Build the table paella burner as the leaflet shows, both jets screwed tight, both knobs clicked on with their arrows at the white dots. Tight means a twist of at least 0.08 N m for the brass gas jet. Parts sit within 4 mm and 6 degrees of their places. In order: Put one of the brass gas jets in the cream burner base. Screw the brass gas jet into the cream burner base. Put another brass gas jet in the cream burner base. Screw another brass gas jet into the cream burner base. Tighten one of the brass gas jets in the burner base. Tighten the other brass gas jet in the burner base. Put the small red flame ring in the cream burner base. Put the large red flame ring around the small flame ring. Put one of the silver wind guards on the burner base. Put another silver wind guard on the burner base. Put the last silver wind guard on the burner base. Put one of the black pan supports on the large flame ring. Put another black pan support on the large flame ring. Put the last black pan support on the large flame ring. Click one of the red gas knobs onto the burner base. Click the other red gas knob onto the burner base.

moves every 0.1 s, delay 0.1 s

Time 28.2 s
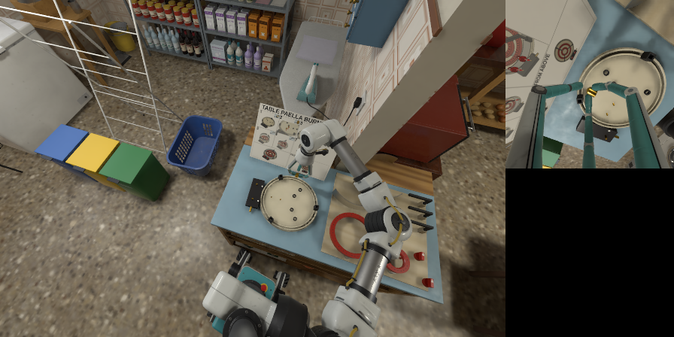C561 R553712363499600501464501407020t500478699i512505699m487504699e601653288

R496507485511486507500
R495511480516481510500
R495513475520477511500
R494514473523475511500
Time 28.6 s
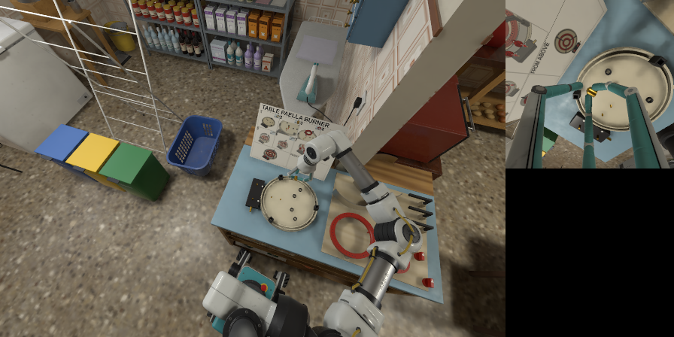C561 R552715359490599513479511403020t500478699i512505699m487504699e609658281

R493515472525475510500
R492516472526475508500
R492516472527476507500
R492516472528477506500
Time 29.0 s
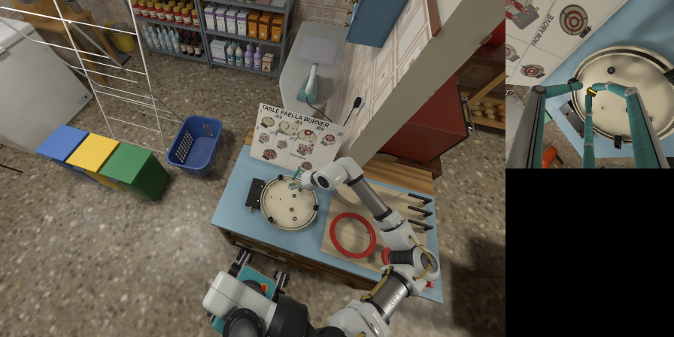C561 R548720352474590535504537407020t500478699i512505699m487504699e622669262

R492516472529477505500
R492517472531479503500
R492517473531480502500
R492516475530483501500
